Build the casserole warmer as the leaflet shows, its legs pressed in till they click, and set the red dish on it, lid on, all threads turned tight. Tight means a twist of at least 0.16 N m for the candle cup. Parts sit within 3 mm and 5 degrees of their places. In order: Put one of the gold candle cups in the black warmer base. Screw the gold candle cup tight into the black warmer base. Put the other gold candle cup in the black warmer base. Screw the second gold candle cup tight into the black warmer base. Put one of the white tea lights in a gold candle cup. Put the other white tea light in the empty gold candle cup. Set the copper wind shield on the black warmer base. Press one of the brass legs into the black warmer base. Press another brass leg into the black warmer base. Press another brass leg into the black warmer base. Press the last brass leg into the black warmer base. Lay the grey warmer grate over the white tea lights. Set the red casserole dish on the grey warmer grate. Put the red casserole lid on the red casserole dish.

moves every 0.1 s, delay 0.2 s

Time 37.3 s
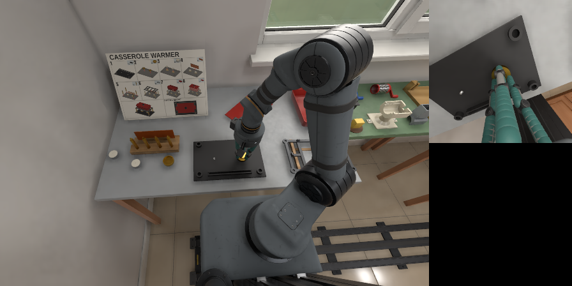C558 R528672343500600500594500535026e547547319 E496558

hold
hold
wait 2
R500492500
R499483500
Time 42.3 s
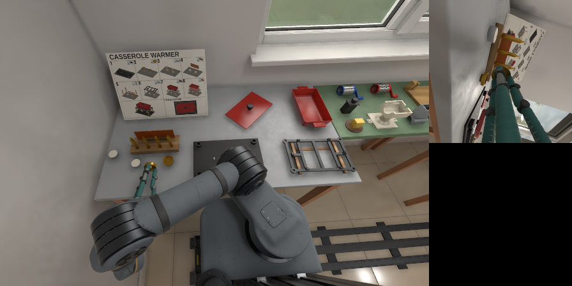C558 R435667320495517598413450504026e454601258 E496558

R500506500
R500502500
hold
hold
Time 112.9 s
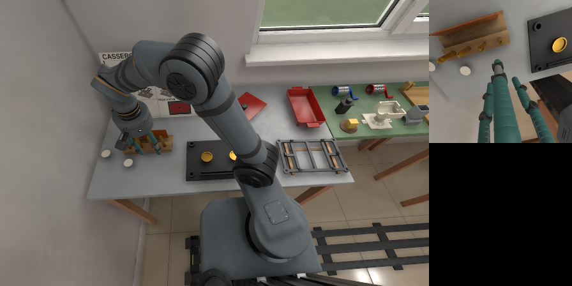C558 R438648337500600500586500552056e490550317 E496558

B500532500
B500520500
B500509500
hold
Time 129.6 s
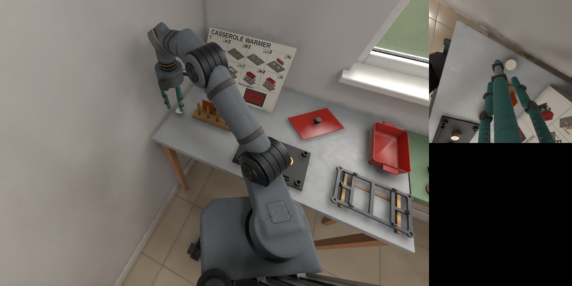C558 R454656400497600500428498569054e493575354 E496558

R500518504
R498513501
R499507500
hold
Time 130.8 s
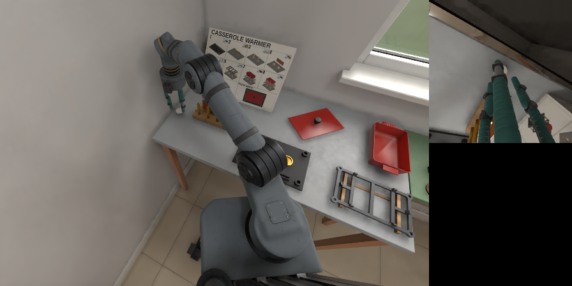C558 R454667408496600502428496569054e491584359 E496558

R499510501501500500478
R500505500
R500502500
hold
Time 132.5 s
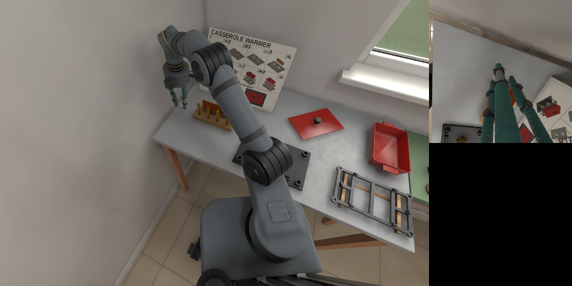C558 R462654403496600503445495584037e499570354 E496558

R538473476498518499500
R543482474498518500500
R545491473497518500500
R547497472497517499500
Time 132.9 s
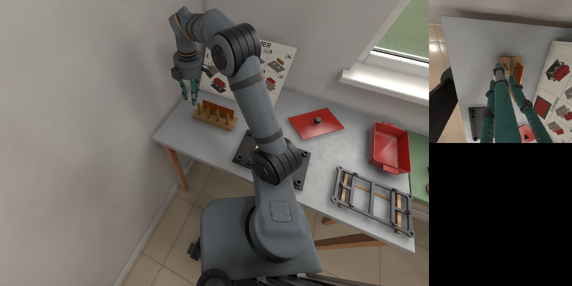C558 R478642393496600503470496595036e514556344 E496558

R547500472498517499500
R546500472498517499500
R546500472498516499500
R546500473498516499500
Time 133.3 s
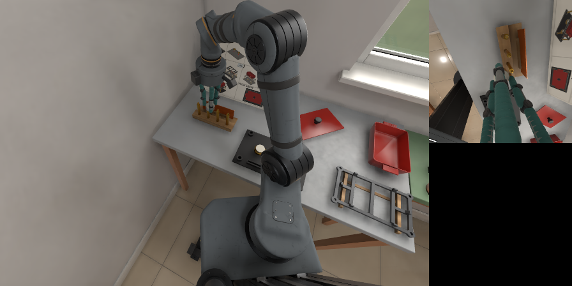C558 R496641383497600502493498600036e527549335 E496558

R546500473498517499500
R547500473499517499500
R547501472499516499500
R546503472498516500500
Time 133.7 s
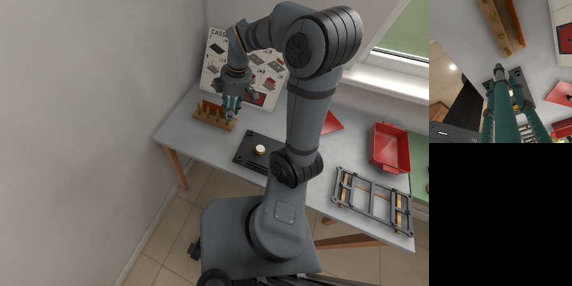C558 R519641369498600502521499598036e544542320 E496558

R545506473498516500500
R545510474498517499500
R544514474499517499500
R543518474499517499500
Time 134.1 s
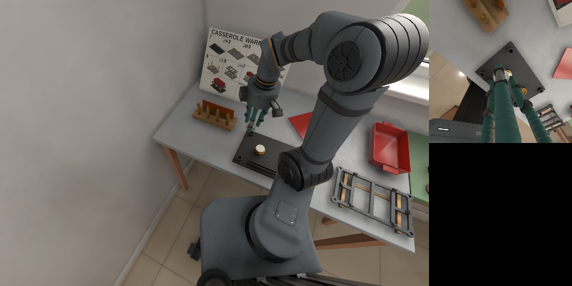C558 R537643359498600501542500591036e553540310 E496558

R542520475499516499500e519499489
R541522476499516499500e522500493
R541523476499516499500e523502495
R538522477500515499500e523503495
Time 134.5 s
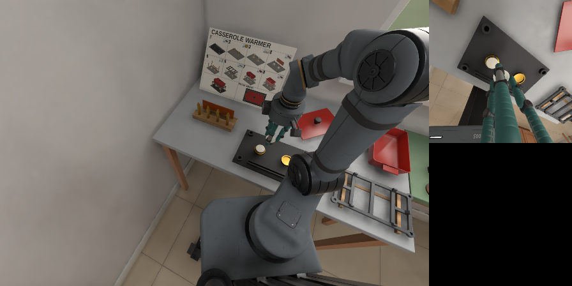C558 R558653346499600500566501575036e564539303 E496558

R532518481500512499500e520504496
R525515485500510500500e516504497
R516511491500507500500e510504500
R508508495e505503502
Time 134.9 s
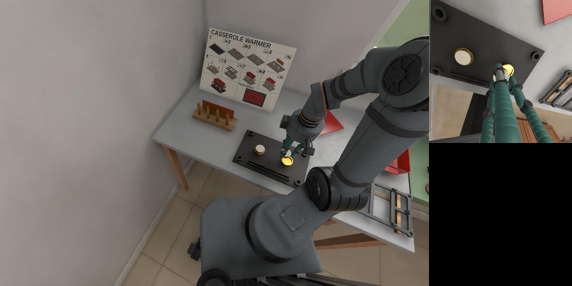C558 R573661338499600500579501561036e573541301 E496558

R503505498500501499500e502503503
R501503500e501502502
hold
hold
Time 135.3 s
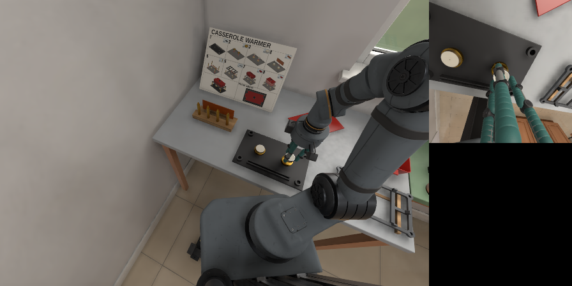C558 R575664336500600500581500558037e575542302 E496558

R500500500
hold
R500501500
R499505500
R498509499
R499511499
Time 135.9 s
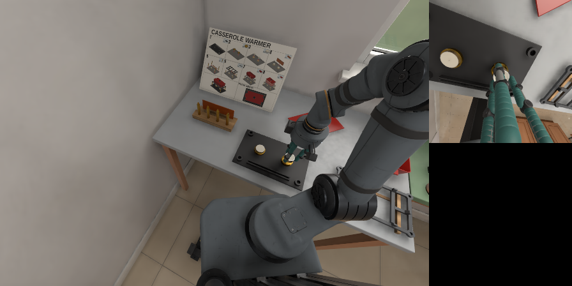C558 R575665336500600500581500558036e575542303 E496558

R500510500e503507504
R500507500e503506501
R500503499
hold
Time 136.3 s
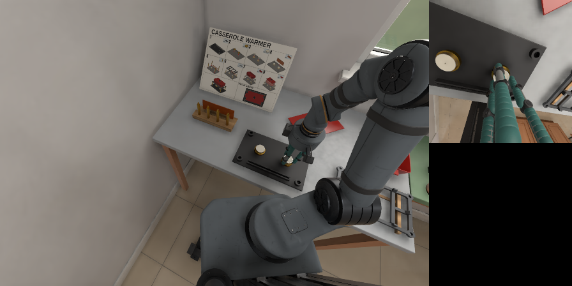C558 R574669336500600500581500558036e575545306 E496558

R500501500500500501500
hold
hold
R500500500500500500514
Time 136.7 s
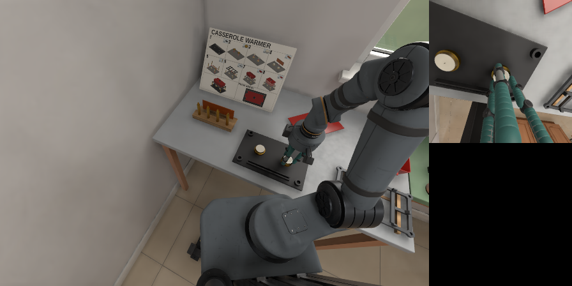C558 R575670336499600500581501558037e576545306 E496558

hold
hold
hold
hold
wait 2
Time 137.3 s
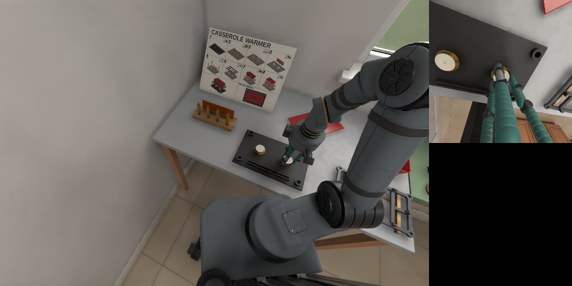C558 R575669336499600500581500558040e576545306 E496558

hold
hold
hold
R499500500
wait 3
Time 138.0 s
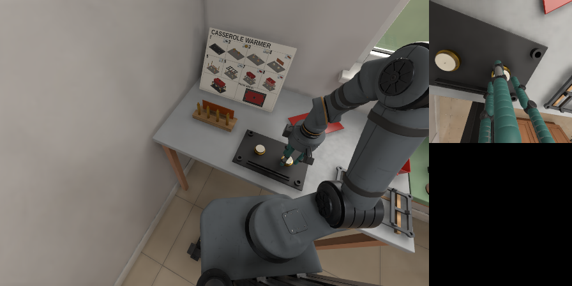C558 R574669336499600500581500558051e576545306 E496558

R500493500e501499491
R500485500e501496484
R500476499e501493477
R499472500e500492477
R499477501e500494482
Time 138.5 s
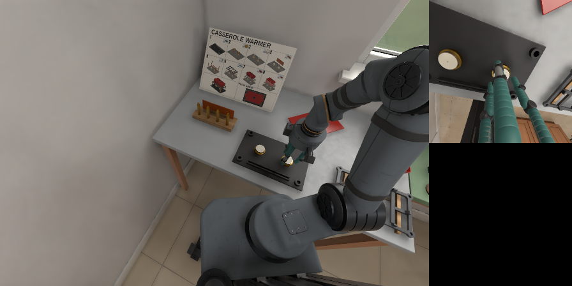C558 R574665336499600500581500558051e576543299 E496558

R500485501
R501493500
hold
hold
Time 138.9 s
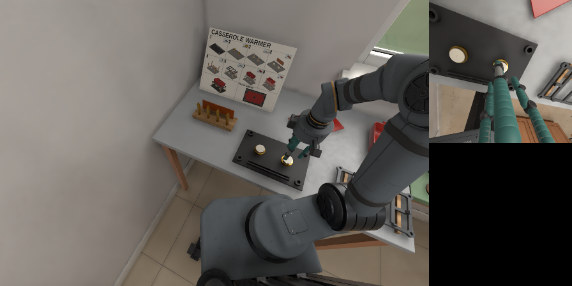C558 R574656336499600501581500558051e576541293 E496558

B500499500
B495491500
B487479500
R502500498500500500500 B481467499
B479462499
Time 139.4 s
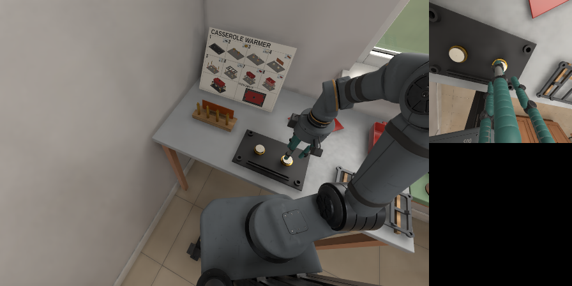C558 R575656336500600500581500558051e577541293 E496558

B481467500
B488480500
hold
R497500502
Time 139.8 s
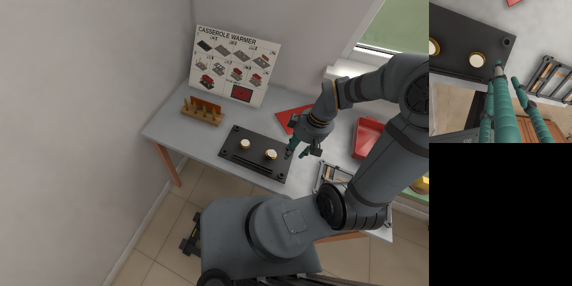C558 R574656336499600500581501558051e575541293 E496558

hold
hold
hold
hold
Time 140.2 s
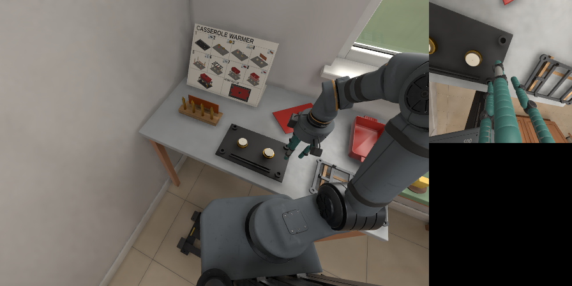C558 R574656336500600500581500558051e576541293 E496558

hold
R495498505500501500477
R488496510500502500500
R477492519500504500500
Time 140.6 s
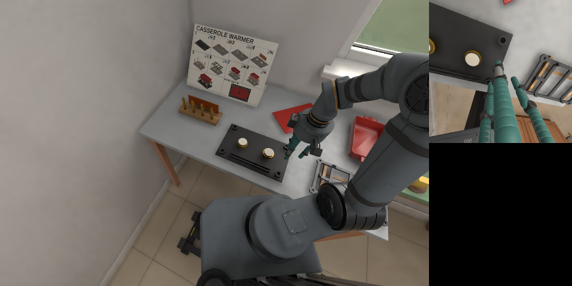C558 R574656336500600500581500558051e576541293 E496558

R467489527500505500500
R462487532500506500500
R460488534500507500500
R460489535500507500500
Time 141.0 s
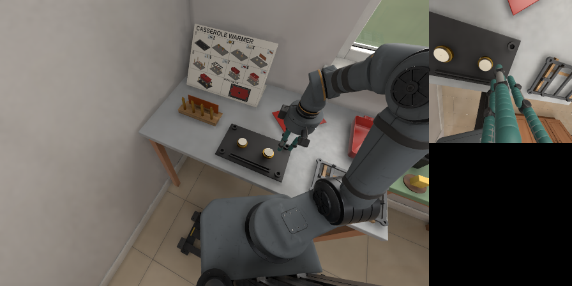C558 R565652344500600500584500554028e572541299 E496558

R459491535500507500500
R459494535500507500500
R459496535501507500500
R459498536501507501500
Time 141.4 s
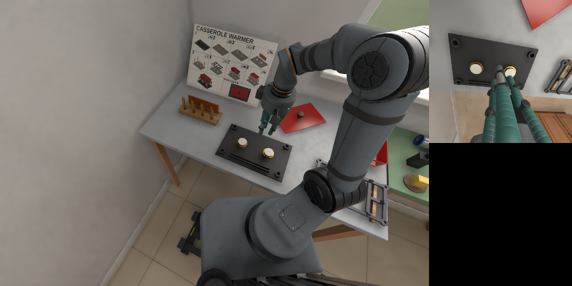C558 R545647361500600499590500543028e560544315 E496558

R459499536501507501500
R458500536501506500500
R458500535501506500500
R459501535501507500500
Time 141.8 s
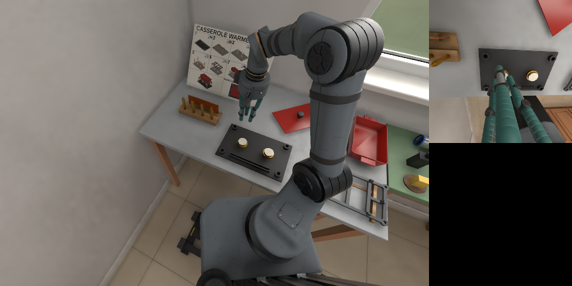C558 R529646375500600499594501534028e551548326 E496558

R459501536501507500500
R459501536501507500500
R458501536501507500500
R459503536502506500500
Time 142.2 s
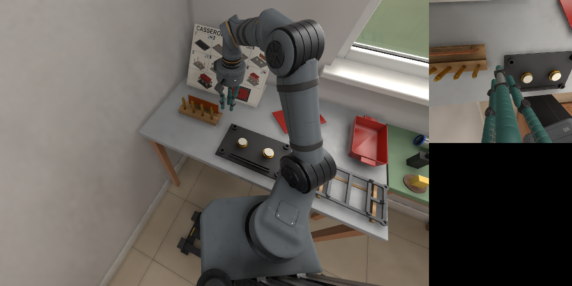C558 R508646393500600499597500523028e532558345 E496558

R460504534502506500500
R465506530501506500500
R472508525501505500500
R483509516
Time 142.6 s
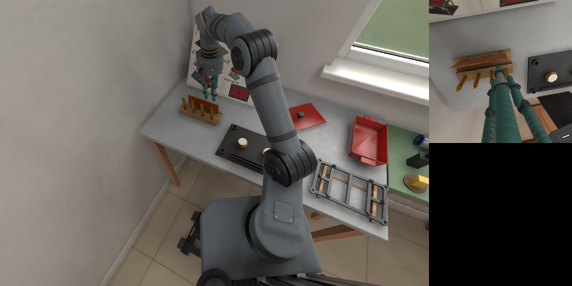C558 R492647406501600499599500514028e520567355 E496558

R493508508502501501500
R499504504
R500501502
hold
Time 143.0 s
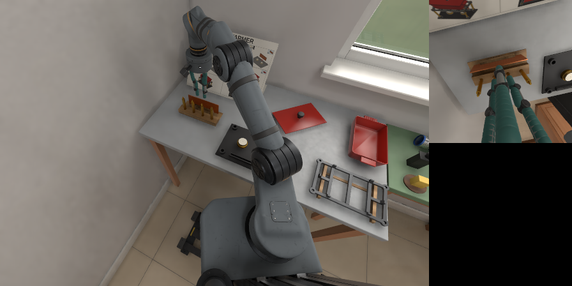C558 R484651413500600499600500508028e511576361 E496558

hold
R500505500
R501511500
R500520500e503510502
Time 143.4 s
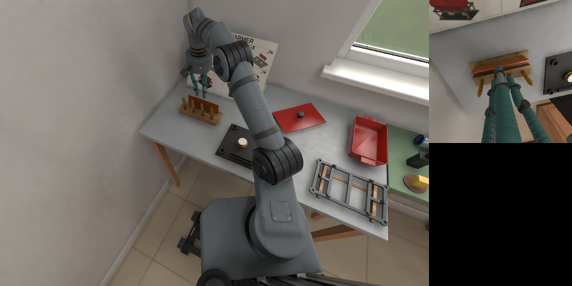C558 R483651413500600500600500509028e511576361 E496558

R500527500
R500528500
R500525500500500500500
R500517500
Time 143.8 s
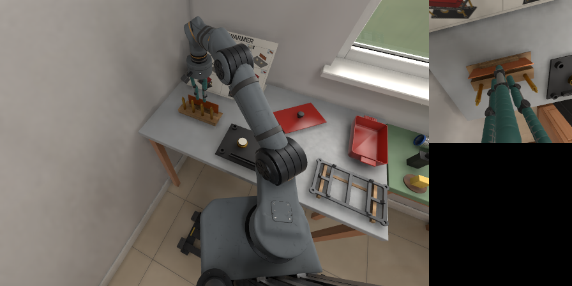C558 R483659413500600500600500509028e512579362 E496558

R499510500500500500472
R500505500
hold
hold
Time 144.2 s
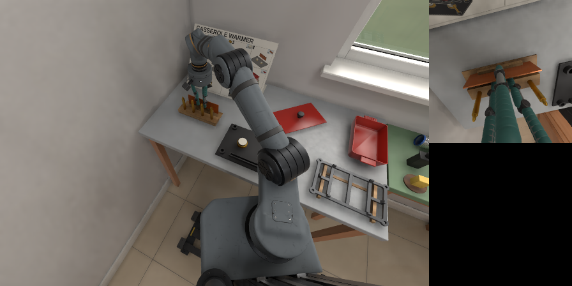C558 R483668413500600500600500509024e511583363 E496558

hold
hold
R500493500
R501484499
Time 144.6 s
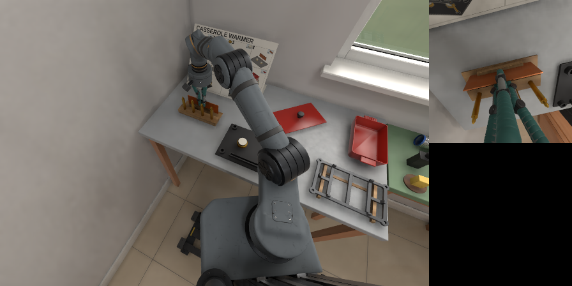C558 R483668413500600500600500508009e512583363 E496558

R503471495
R506461490
R510455485
R514454479
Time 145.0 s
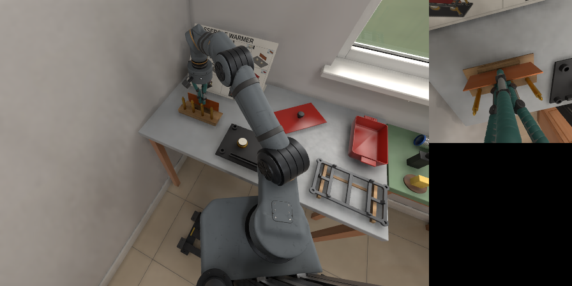C558 R484662412500600500600500508008e513579361 E496558

R519459471499500500500
R524468464
R527479458
R529489455498500500500
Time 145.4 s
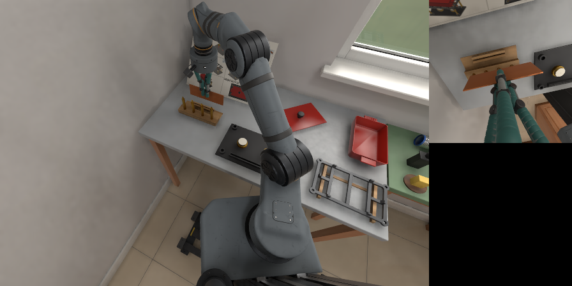C558 R490643403500600501600500509008e520564352 E496558

R530496454e534479465
R530499453
R531500453
R530501454
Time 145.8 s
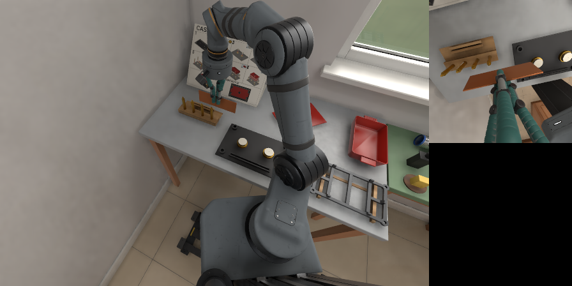C558 R504638382500600500600500509008e538550331 E496558

R529505455
R530510455498500500500
R529516457
R527521459
